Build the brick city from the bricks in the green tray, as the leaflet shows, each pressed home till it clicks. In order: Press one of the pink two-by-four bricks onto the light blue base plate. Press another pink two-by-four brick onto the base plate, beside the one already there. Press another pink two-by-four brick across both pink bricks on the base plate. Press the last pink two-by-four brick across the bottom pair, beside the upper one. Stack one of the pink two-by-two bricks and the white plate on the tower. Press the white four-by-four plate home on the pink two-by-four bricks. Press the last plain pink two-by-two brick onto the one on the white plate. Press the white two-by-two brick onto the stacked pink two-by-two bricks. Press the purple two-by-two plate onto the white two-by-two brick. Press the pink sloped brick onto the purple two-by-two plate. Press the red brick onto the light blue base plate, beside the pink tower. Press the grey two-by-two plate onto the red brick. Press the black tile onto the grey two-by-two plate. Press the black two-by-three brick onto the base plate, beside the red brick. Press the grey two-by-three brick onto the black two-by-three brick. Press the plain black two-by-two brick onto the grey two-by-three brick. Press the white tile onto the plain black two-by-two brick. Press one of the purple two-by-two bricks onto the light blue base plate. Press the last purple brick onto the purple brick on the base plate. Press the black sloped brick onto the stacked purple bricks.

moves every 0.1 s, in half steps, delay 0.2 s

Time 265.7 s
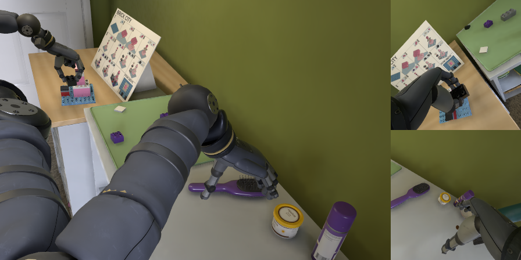C534 R529613365500600500596500526096t515488623i521606624m504606625r487607622l472604602e476570283 L400642533500600500410500456025t516474624i524434625m505434625r490458556l478458551e303583497

L455476587500514500500
L455480587501514502500
L454500585501512502500
L461524578502510499500
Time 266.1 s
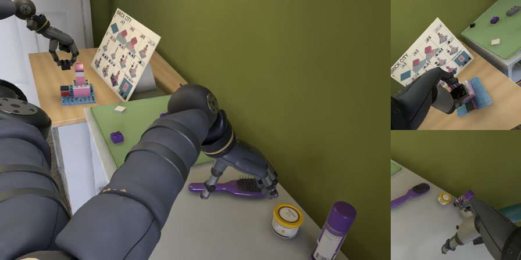C534 R529613365500600500596500526096t515488623i521606624m504606625r487607622l472604602e476570283 L390635552501600499406501465025t516474624i524434625m505434625r490458556l478458551e304582497

L474558550502508499500
Re500502500 L490586519t503461483i497521493r500499500e521498516
L497594503
L500582500
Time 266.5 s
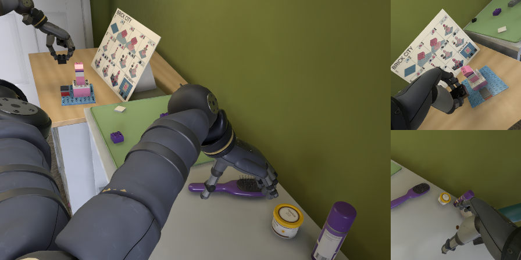C534 R529613365500600500596500526096t515488623i521606624m504606625r487607622l472604602e476570283 L383640567501600500404501473025t516474624i524434625m505434625r490458556l478458551e310581502

L499570498
L500550500
L499526498
L499508498
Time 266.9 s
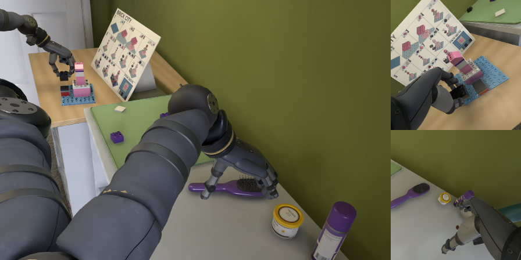C534 R529613365500600500596500526096t515488623i521606624m504606625r487607622l472604602e476570283 L382658568501600500404501473025t514475624i524435625m505434625r490457556l478458551e314582505

hold
hold
L500508500500498500500
L500516500
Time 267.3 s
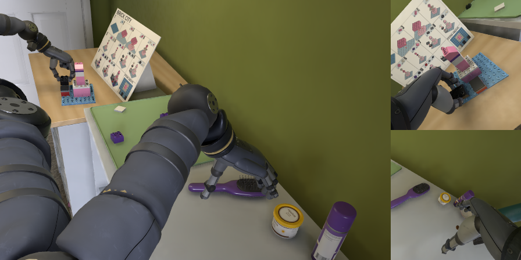C534 R529613365500600500596500526096t515488623i521606624m504606625r487607622l472604602e476570283 L382662568501600500404501473025t514475624i524435625m505434625r490457556l478458551e315583505

L500522500
L500520500
L500514500
L500508500
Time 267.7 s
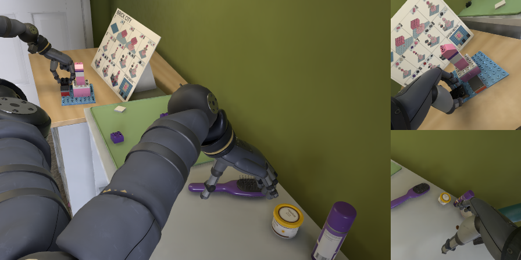C534 R529613365500600500596500526096t515488623i521606624m504606625r487607622l472604602e476570283 L382665568501600500404501472025t514475624i524435625m505434625r490457556l478458551e316584506

L501504502500496500500
L499500503
L497500499
L497502497500504500500
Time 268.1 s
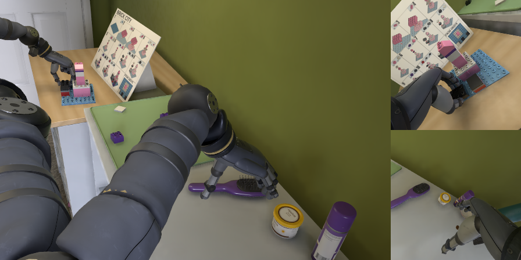C534 R529613365500600500596500526096t515488623i521606624m504606625r487607622l472604602e476570283 L382667568501600500404501470025t514475624i524435625m505434625r490457556l478458551e317584506

L499502496500506500500
L501502497500506500500
L502502499500502500500
L503502503500496500500
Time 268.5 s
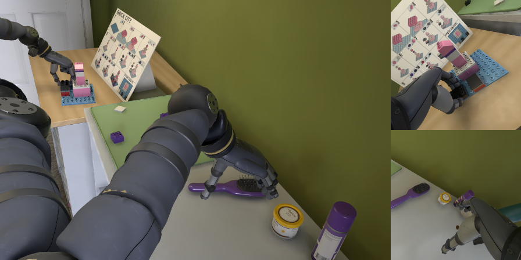C534 R529613365500600500596500526096t515488623i521606624m504606625r487607622l472604602e476570283 L382667568501600500404501472025t514474624i524435625m505434625r490457556l478458551e316584506

L501502504500494500500
hold
L498504501
L497508499t506461483i497521492m500519492
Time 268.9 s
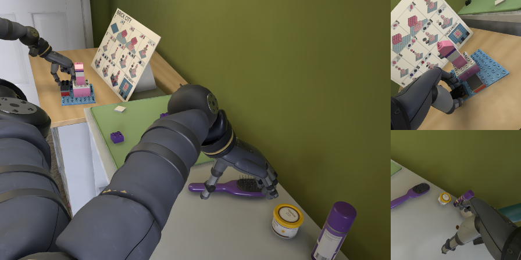C534 R529613365500600500596500526096t515488623i521606624m504606625r487607622l472604602e476570283 L382667568501600500404501471025t514475624i524435625m505434625r490457556l478458551e317584506

L497514499501502502500
L497520499
L499528498497500503500
L499534498498500505500
L497534499498502505500i497519493m500519491
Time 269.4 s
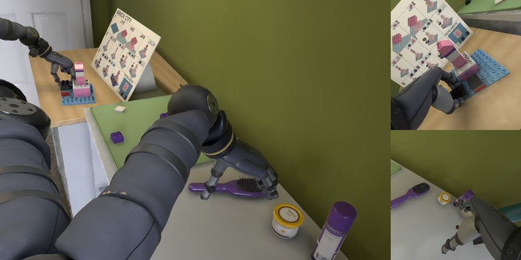C534 R529613365500600501596500526096t515488623i521606624m504606625r487607622l472604602e476570283 L382667568501600501404501472025t514475624i524435625m505434625r490457556l478458551e317584507

hold
L495532498499502498500
L495532498500500494500
hold
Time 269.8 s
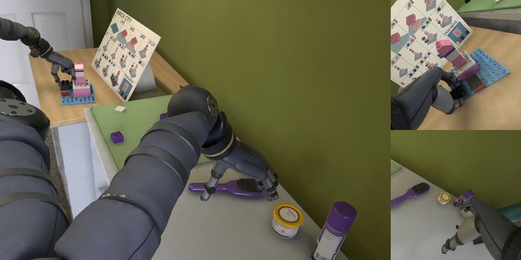C534 R529613364500600501596500526096t515488623i521606624m504606625r487607622l472604602e476570283 L383668568499600500404500471025t514476624i524436625m506436624r490457556l478458551e318585507

L495528498
L497524497497502503500
L497518499498502505500
L497514497498502505500
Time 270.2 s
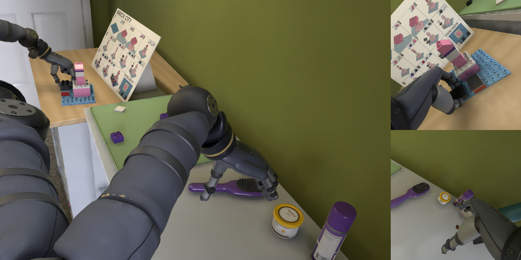C534 R529613364500600501596500526096t515488623i521606624m504606625r487607622l472604602e476570283 L383668568503600501404503471025t514476624i524436625m507436624r490457556l478458551e317585507

L497510497
hold
hold
hold
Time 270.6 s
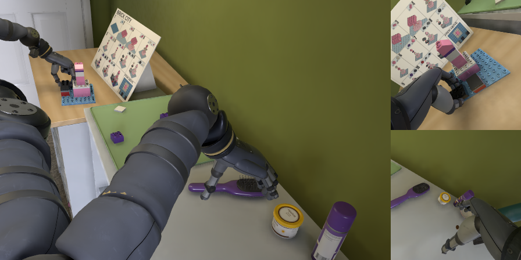C534 R529613365500600500596500526096t515488623i521606624m504606625r487607622l472604602e476570283 L383668568501600501404501472025t515476624i524436625m507436624r490457556l478458551e317585507

L497504499
L497498499
L497494499
L500490500
L500492500
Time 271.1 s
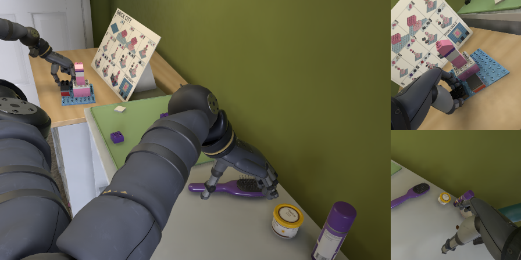C534 R529613365500600500596500526096t515488623i521606624m504606625r487607622l472604602e476570283 L382668568500600500404500472025t515476624i524436625m507435624r490457556l478458551e317585506

hold
hold
hold
L500504500500498500500
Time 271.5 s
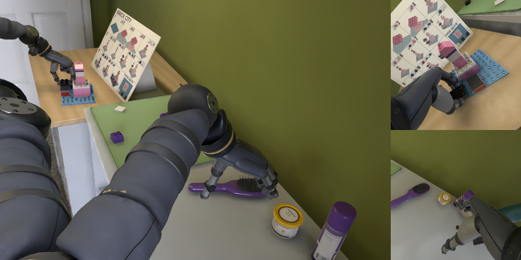C534 R529613365500600500596500526096t515488623i521606624m504606625r487607622l472604602e476570283 L382666568500600500404500472025t515476624i524436625m507435624r490457556l478458551e316584506

L501506497499494498500
L499506498
L498506501
L500504500502498499500
L501502497502496499500
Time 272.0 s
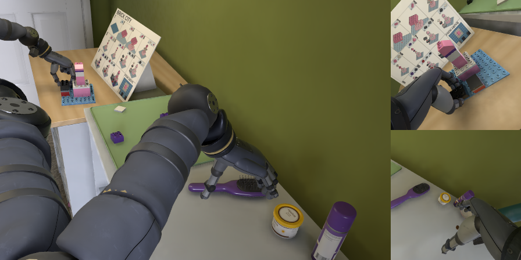C534 R529613365500600500596500526096t515488623i521606624m504606625r487607622l472604602e476570283 L382668568501600500405501469025t515476624i524436625m507435624r490457556l478458551e316585506

L501502497500498500500
L503500501500504500500
Re500502500 L503502503500506500500e511494507
L501502504500506500500
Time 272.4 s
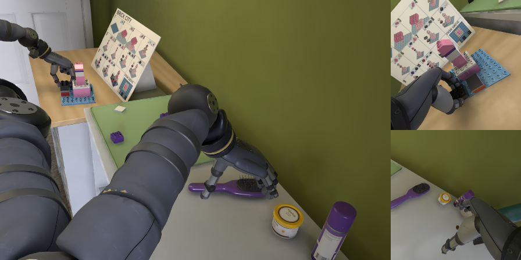C534 R529613365500600500596500526096t515488623i521606624m504606625r487607622l472604602e476570283 L382668567501600501405502468025t515476624i524436625m507435624r490457556l478458551e315584506

L499500503500502500500
L496502500500496500500
L495502498500492500500
L498502494500494500500
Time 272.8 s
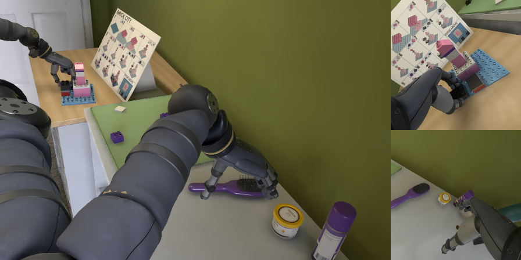C534 R529613365500600500596500526096t515488623i521606624m504606625r487607622l472604602e476570283 L382668568501600501404502471025t515476624i524436625m507435624r490457556l478458551e317584507

L503502497500500500500
L504502499498504501500
L503502501498506501500
L501502504500506500500
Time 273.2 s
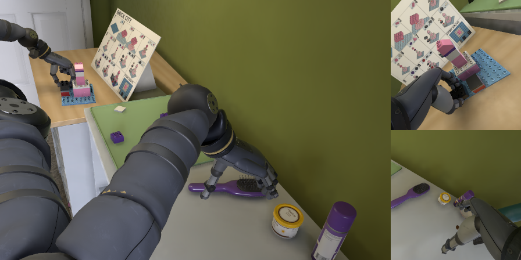C534 R529612365500600500596500526096t515488623i521606624m504606625r487607622l472604602e476570283 L382668567502600501405502468025t515476624i524436625m507435624r490457556l478458551e316584506

L501504502500502500500
L500508500500498500500
L498514501t503460483
L498522501501498502500
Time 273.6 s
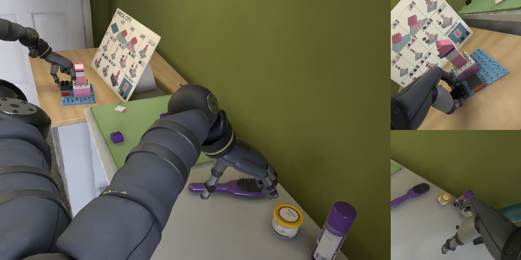C534 R529613365500600500596500526096t515488623i521606624m504606625r487607622l472604602e476570283 L382668568501600500404501471025t516476624i524436625m507436624r490457556l478458551e317584507

L500528500500500504500
L500532500498500505500
L498530501t505459483
hold
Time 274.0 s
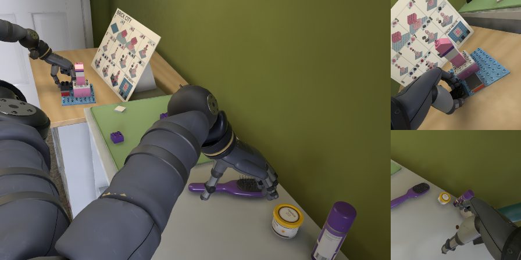C534 R529613364500600501596500526096t515488623i521606624m504606625r487607622l472604602e476570283 L382669567501600501405501469025t515476624i524436625m507436624r490457556l478458551e318584507

L496528501499502498500
L496528501500502494500
L496528501500500496500
hold
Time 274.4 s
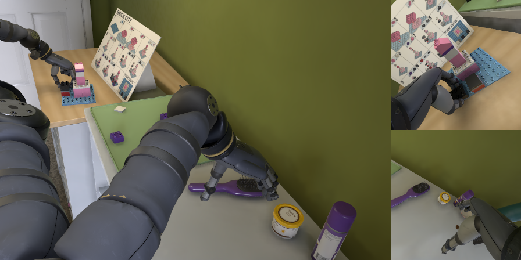C534 R529613364500600501596500526096t515488623i521606624m504606625r487607622l472604602e476570283 L382669568501600501405501469025t515476624i524437624m507436623r490457556l478458551e318584507

L498522501497500503500
L498516501498502505500
L498510501
L498508501499500503500
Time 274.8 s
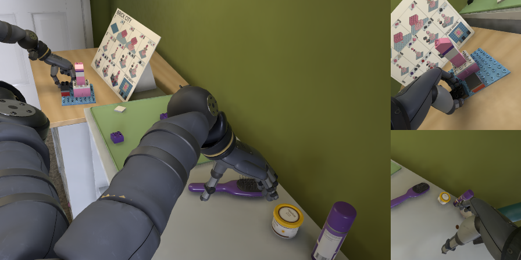C534 R529613364500600501596500526096t515488623i521606624m504606625r487607622l472604602e476570283 L382669568503600501405503469025t515476624i524436624m507436623r490457556l478458551e317585507

L498506501
hold
hold
L500504500
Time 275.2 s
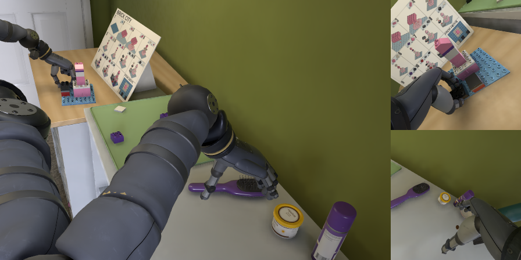C534 R529613365500600501596500526096t515488623i521606624m504606625r487607622l472604602e476570282 L382669568501600501405501470025t515476624i524436624m507436623r490457556l478458551e317584507

L500502500t503468489i498514495m499513495
L498500501t501489498i499505499m500505499
Lt500501500i500499500m500499500
Lt500502500i500498500m500498500
L500502500t500502500i500496500m500497500
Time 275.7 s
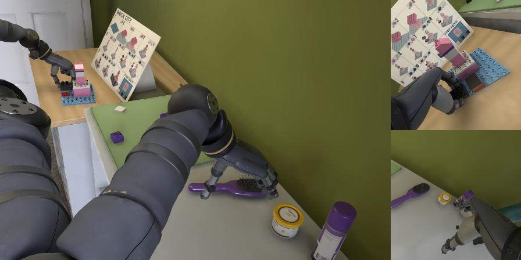C534 R529613365500600500596500526096t515488623i521606624m504606625r487607622l472604602e476570283 L382669568501600501405501470026t515477624i524436625m507436624r490457556l478458551e317584506

Lt500503499i500496500m500496500
Lt500504500i500493501m500493501r500501502l501502502
Lt500501500i500495501m500495501r500502506l501503503
L500496500r500501504l501502506
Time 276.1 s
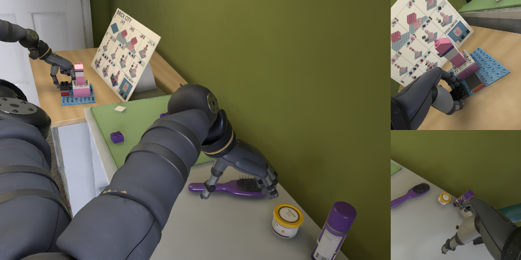C534 R529612365500600500596500526096t515488623i521606624m504606625r487607622l472604602e476570283 L382669568501600501405501470034t515481624i524432625m507432624r490457556l478458551e317584506

L500474500t500498500i500498500m500499500r500501503l500501505
L500448500t500498500r500500502
L500422500l500500502
L500404500r500500502l500500502
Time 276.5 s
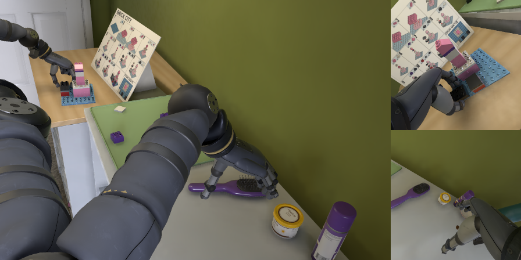C534 R529613365500600500596500526096t515488623i521606624m504606625r487607622l472604602e476570283 L382667568501600501405501470039t515481624i524427626m507428625r490459561l479461556e316584506

L500394500m499499501r500500502
L506396493t500502500i500498500m499497501
L531416474r500500502
L557442453498502501500
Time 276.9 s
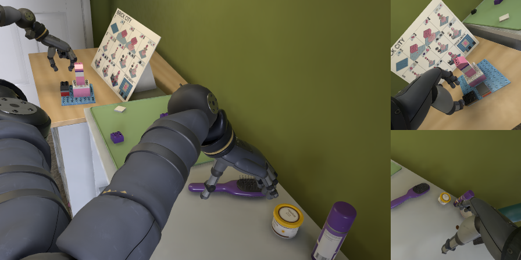C534 R529613365500600500596500526096t515488623i521606624m504606625r487607622l472604602e476570283 L382645567501600501405501470039t515480624i524426625m506427625r490459564l478461559e309581502

L575468438
L583488431500504500500r500501501
Re500502500 L585500430e520488514
L583504429e528486518
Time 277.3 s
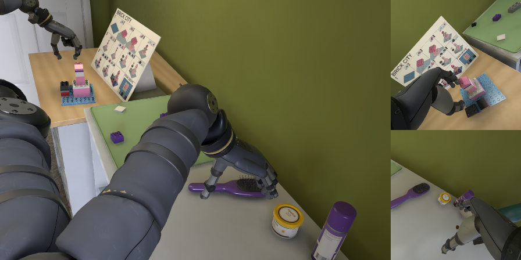C534 R529613365500600500596500526096t515488623i521606624m504606625r487607622l472604602e476570283 L395634557501600501404501470042t515482624i524424625m506424626r490459565l478461559e310580502

Re498494501 L585504428500502500500e534484522
L585506428498504501500
L583504431
L583506431499502498500
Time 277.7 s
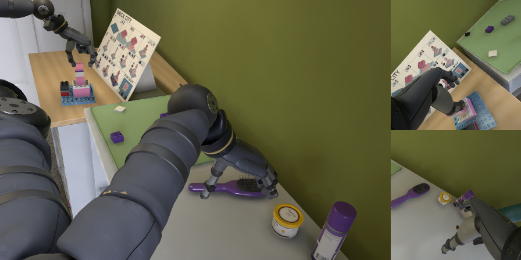C534 R529613365500600500596500526096t515488623i521606624m504606625r487607622l472604602e476570283 L411634543500600501404501472043t515482624i524424625m506424626r490460566l478461559e315578505

L583506429499502498500
L583506429500502500500e572478527
L583506431500504500500e577474525
L585504430
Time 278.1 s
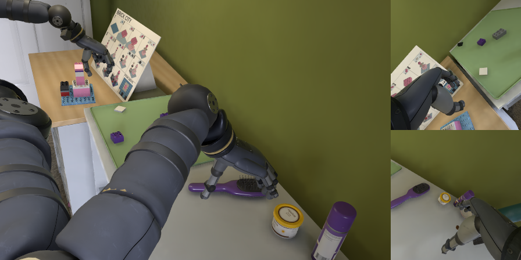C534 R529613365500600500596500526096t515488623i521606624m504606625r487607622l472604602e476569283 L431636526500600500403500474043t515482624i524424625m506424626r490460566l478461559e331573513

L585504428500502500500
L583504429500502500500
L583506429e595488508
L583506431500502500500e599490502
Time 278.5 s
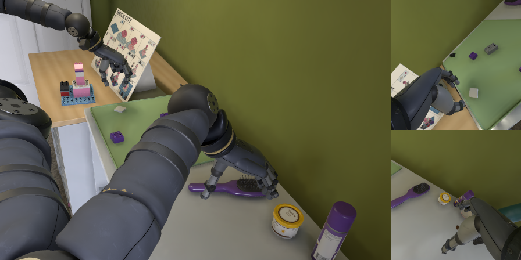C534 R529613365500600500596500526096t515488623i521606624m504606625r487607622l472604602e476569283 L447637513500600500403500476043t515482624i524424625m506424626r490460566l478461559e345570516

L583506431500504500500e599496496
L583506431e598500489
L581510432499502498500e600504482
L580516432e598508477
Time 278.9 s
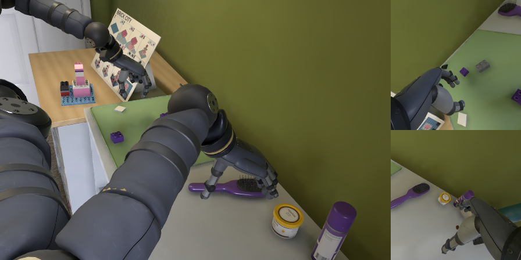C534 R529613365500600500596500526096t515488623i521606624m504606625r487607622l472604602e476569283 L465638498500600500402500478043t515482624i524424625m506424626r490460566l478461559e367569516

L572526440500502500500
L560536448
L539540467
L518540485
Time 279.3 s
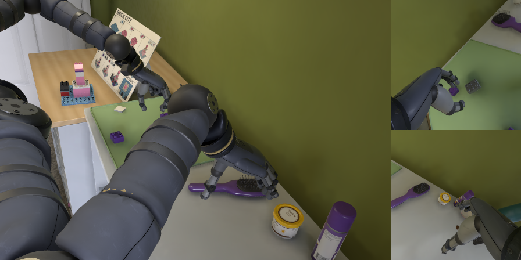C534 R529613365500600500596500526096t515488623i521606624m504606625r487607622l472604602e476569283 L482642483499600500402499479043t515482624i524424625m506424626r490460566l478461559e388570512

L503524497
L498508501
hold
hold
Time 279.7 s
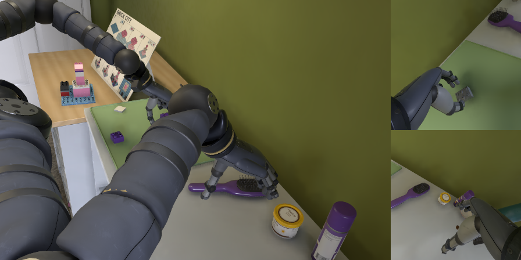C534 R529613365500600500596500526096t515488623i521606624m504606625r487607622l472604602e476569283 L488649478499600500402499479043t515482624i524424625m506424626r490460566l478461559e395576509

L499510498499502498500
L499522498
L499528498500502500500
L500526500e504510499
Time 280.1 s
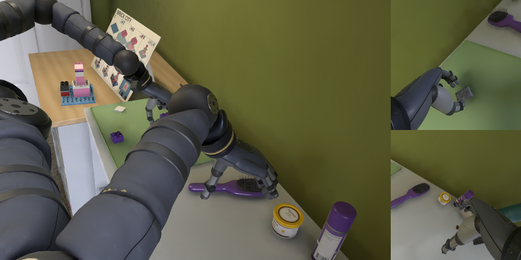C534 R529613365500600500596500526096t515488623i521606624m504606625r487607622l472604602e476569283 L488650478500600500402500480043t515482624i524424625m506424626r490460566l478461559e395577509

L500520500e502506499
L500512500e502504499
hold
hold
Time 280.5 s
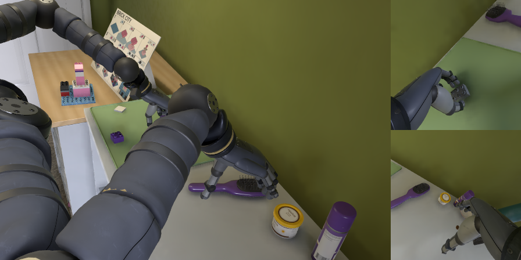C534 R529613365500600500596500526096t515488623i521606624m504606625r487607622l472604602e476569283 L488655478500600500402500481043t515482624i524424625m506424626r490460566l478461559e396579509

hold
Lt500495500i500505500m500506500
hold
Li500505500
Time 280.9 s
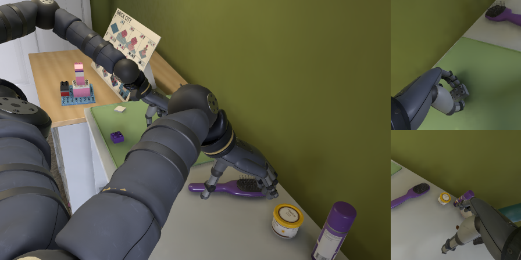C534 R529613365500600500596500526096t515488623i521606624m504606625r487607622l472604602e476569283 L487656478500600500402500481042t515482624i524424625m506425626r490460566l478461559e396580509

Lt500496500i500505500m500506500
Li500505500m500506500
Lt500496500i500505500m500506500
Lt499500500i500501500m500502499
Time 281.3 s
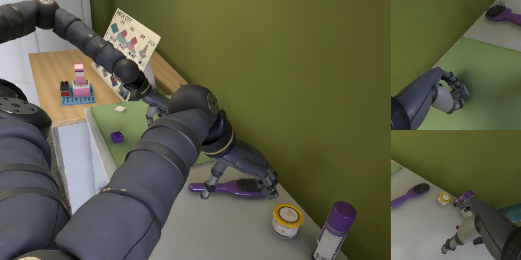C534 R529613365500600500596500526096t515488623i521606624m504606625r487607622l472604602e476569283 L487656478500600500402500481030t515477624i524432626m506433626r490460566l478461559e396580509

Lt501484496i499507498m500507497r500500499l501500499
Lt503468489i498514495m500514493r500500497l501500497
Lt505458482i497520493m499520491
Lm499520491r500500497
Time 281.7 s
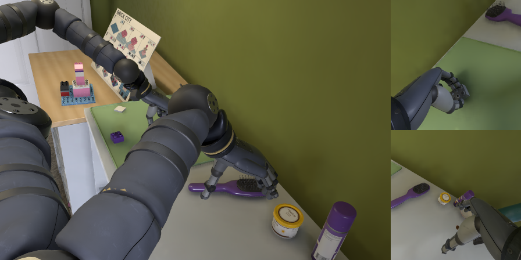C534 R529613365500600500596500526096t515488623i521606624m504606625r487607622l472604602e476569283 L487656478500600500402500481027t515475624i524434625m506434625r490460565l479461558e396579509

Li497520492m499521490r500500497l501500498
Ll501499498
Lr500500497l500499498
Lt505460482i497520493r500500497l500500498
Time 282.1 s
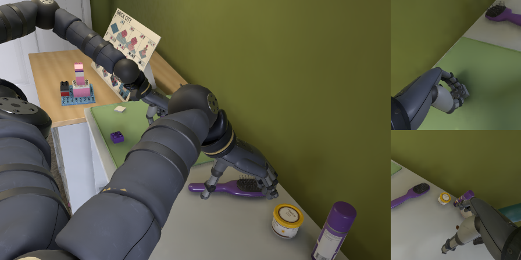C534 R529613365500600500596500526096t515488623i521606624m504606625r487607622l472604602e476569283 L487656478500600500402500481025t515474624i524434625m506435625r491460561l480461555e396580509

L499490503m500520491l500500498
L493470505r499499498l500499498
L478454516
L456450536
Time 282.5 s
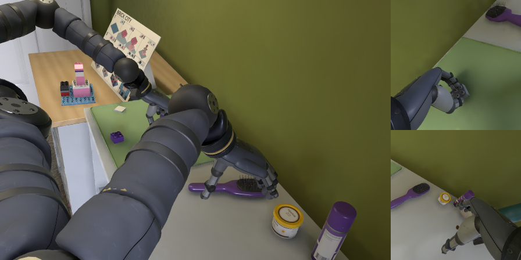C534 R529613365500600500596500526096t515488623i521606624m504606625r487607622l472604602e476569283 L487655478500600500402500481025t515474624i523434625m507434625r491460559l479460553e396579509

L436456553500498500500m498521490r500499499l500499499e420468527
L425466564e411470524
L420476568500498500500e401478521
L419484568r500499499
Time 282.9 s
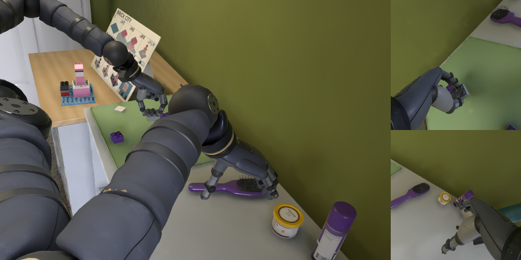C534 R529613365500600500596500526096t515488623i521606624m504606625r487607622l472604602e476569283 L477645487501600500402501480025t515474624i523434625m507434625r490459557l478459552e385573513

L418486566
L418488566501498502500
L419488568e408498498
L419488568498498501500e407498491
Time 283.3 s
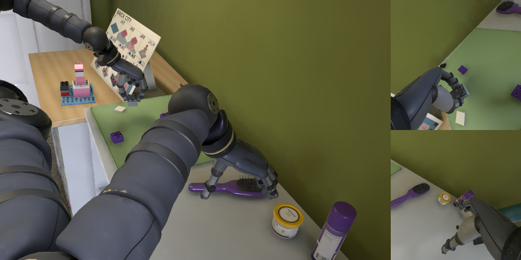C534 R529613365500600501596500526096t515488623i521606624m504606625r487607622l472604602e476570283 L459641502501600500402501479025t515474624i523434625m507434625r490458556l478458551e363570517

L420486568498498501500e410500486
L420488568
L419488568501498502500
L419486568
